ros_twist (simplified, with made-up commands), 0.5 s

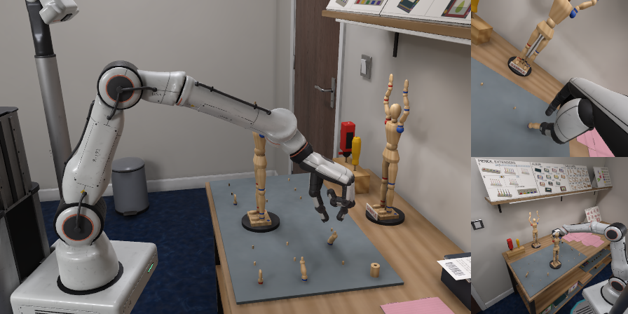R 699 196 107, 7 -11 -99, 99 14 5, 8, tips 22 45 177, 22 87 178, 9 62 105, -14 57 94, -30 55 85. Camera 626 -925 697, -16 92 -35, 99 16 -3

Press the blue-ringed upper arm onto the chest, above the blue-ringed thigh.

twist: {linear: {x: 0.000, y: 0.000, z: -0.016}, angular: {x: 0.00, y: 0.00, z: 0.00}}
gripper: {position: 0.008}
thumb: {thumb_x: 0.000, thumb_y: 0.000, thumb_z: 0.000}
index: {index_x: 0.000, index_y: 0.000, index_z: 0.000}
middle: {middle_x: 0.000, middle_y: 0.000, middle_z: 0.000}
ring: {ring_x: 0.000, ring_y: 0.000, ring_z: 0.000}
little: {little_x: 0.000, little_y: 0.000, little_z: 0.000}
